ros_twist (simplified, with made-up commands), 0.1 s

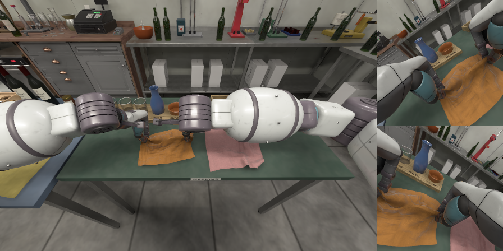R 603 5 892, 1 4 -100, 100 -8 0, 0, tips 22 45 154, 25 63 155, 9 56 79. L 599 184 893, 0 -5 -100, -100 7 0, 0, tips 22 -41 153, 27 -59 154, 9 -56 78. Base. Head 0 46. Camera 233 0 1333, 70 0 -72, 0 -100 0

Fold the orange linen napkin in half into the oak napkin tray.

right_twist: {linear: {x: 0.035, y: 0.001, z: -0.057}, angular: {x: 0.00, y: 0.00, z: 0.00}}
right_gripper: {position: 0.000}
right_thumb: {thumb_x: 0.000, thumb_y: 0.000, thumb_z: 0.000}
right_index: {index_x: 0.000, index_y: 0.000, index_z: 0.000}
right_middle: {middle_x: 0.000, middle_y: 0.000, middle_z: 0.000}
left_twist: {linear: {x: 0.000, y: 0.000, z: 0.000}, angular: {x: 0.00, y: 0.00, z: 0.00}}
left_gripper: {position: 0.000}
left_thumb: {thumb_x: 0.000, thumb_y: 0.000, thumb_z: 0.000}
left_index: {index_x: 0.000, index_y: 0.000, index_z: 0.000}
left_middle: {middle_x: 0.000, middle_y: 0.000, middle_z: 0.000}
cmd_vel: {linear: {x: 0.000, y: 0.000}, angular: {z: 0.00}}
head: {pan: 0.00, tilt: 0.00}
